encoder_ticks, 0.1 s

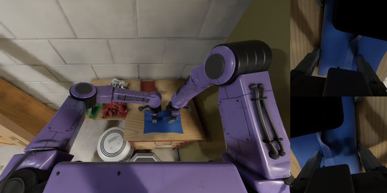R joints 128 -9 4 113 28 -18 -99, 427 -179 870, -1 7 -100, 100 0 -1, 92. L joints 85 6 68 87 -72 -75 13, 428 -67 871, 0 -7 -100, -100 0 0, 92. Torso joints 826. Base. Head 0 54. Camera 123 0 1532, 58 0 -81, 0 -100 0
3503,1951,2093,3329,2369,1841,921,92,3020,2119,2827,3041,1228,1190,2201,92,826,0,0,2048,2047,2666

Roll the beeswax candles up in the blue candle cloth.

3498,1953,2094,3328,2368,1848,918,89,3019,2117,2824,3039,1223,1194,2201,89,826,0,0,2048,2047,2665
